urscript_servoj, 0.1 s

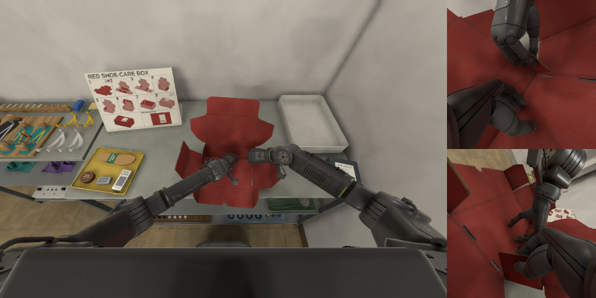R joints 29 41 -57 90 68 -37 -64, 493 -136 60, 39 -1 -92, 10 99 3, 0, tips 11 32 104, 18 43 105, 3 42 105, -10 41 102, -24 41 92. L joints 25 12 -62 78 2 -41 37, 489 -47 19, 14 -8 -99, -85 50 -17, 31, tips 16 -17 105, 18 -61 105, 3 -60 106, -10 -61 102, -23 -63 92. Torso joints 855. Base. Head 0 56. Camera 117 0 713, 56 0 -83, 0 -100 0
servoj([0.4979, 0.7240, -0.9876, 1.5788, 1.1887, -0.6425, -1.1084]) # right
rq_move(255) # right
set_thumb([0.011, 0.032, 0.104]) # right
set_index([0.018, 0.043, 0.105]) # right
set_middle([0.003, 0.042, 0.105]) # right
set_ring([-0.010, 0.041, 0.102]) # right
set_little([-0.024, 0.041, 0.092]) # right
servoj([0.4373, 0.2115, -1.0763, 1.3690, 0.0285, -0.7115, 0.6461]) # left
rq_move(157) # left
set_thumb([0.016, -0.017, 0.105]) # left
set_index([0.018, -0.061, 0.105]) # left
set_middle([0.003, -0.060, 0.106]) # left
set_ring([-0.010, -0.061, 0.102]) # left
set_little([-0.023, -0.063, 0.092]) # left
set_torso([0.855])
set_base([0.000, 0.000, 0.0000])
set_head([-0.0007, 0.9770])

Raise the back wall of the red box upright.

servoj([0.4842, 0.6988, -1.0000, 1.5164, 1.2244, -0.6158, -1.1654]) # right
set_thumb([0.019, 0.060, 0.090]) # right
set_index([0.016, 0.027, 0.098]) # right
set_middle([0.004, 0.036, 0.102]) # right
set_ring([-0.009, 0.036, 0.100]) # right
set_little([-0.023, 0.040, 0.091]) # right
servoj([0.4295, 0.1998, -1.0722, 1.3275, -0.0019, -0.6743, 0.6567]) # left
rq_move(152) # left
set_thumb([0.011, -0.016, 0.106]) # left
set_middle([0.004, -0.060, 0.106]) # left
set_little([-0.023, -0.063, 0.091]) # left
set_torso([0.853])
set_base([0.000, 0.000, 0.0003])
set_head([0.0016, 0.9758])
